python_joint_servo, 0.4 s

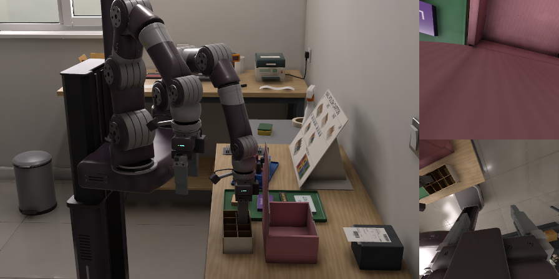R joints 41 -8 15 123 0 50 -41, 259 -360 290, 0 0 -100, 0 -100 0, 94. L joints -42 37 29 89 0 25 53, 355 -81 55, -1 0 -100, 19 -98 0, 30. Torso joints 768. Base. Camera 558 -1494 821, -20 92 -34, 98 21 -1
right.servo_j([0.709, -0.140, 0.258, 2.153, -0.002, 0.871, -0.708])
right.gripper.move(0.094)
left.servo_j([-0.739, 0.644, 0.514, 1.553, 0.004, 0.434, 0.929])
left.gripper.move(0.030)
torso.move(0.768)
base.move(0.000, 0.000, 0.000)

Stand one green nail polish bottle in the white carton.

right.servo_j([0.708, -0.140, 0.258, 2.153, -0.002, 0.871, -0.707])
left.servo_j([-0.659, 0.386, 0.534, 1.775, 0.004, 0.449, 0.818])
